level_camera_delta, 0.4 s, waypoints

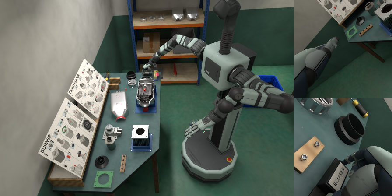R -90 1256 1706, 0 100 0, -99 0 14, 48, tips 12 -2 105, 12 80 106, 5 37 62, -9 34 55. L 217 906 694, 1 100 0, 98 -1 20, 25, tips 46 -87 63, 22 -121 81, 4 -129 85, -15 -122 82. Base. Camera 2060, -5 68 73, 100 7 0

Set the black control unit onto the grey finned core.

R500501499501501499499t500501500i500500500m500500500r500500500 L500500500500500500501t500500500i500499499m500500500r500500500 B500500500
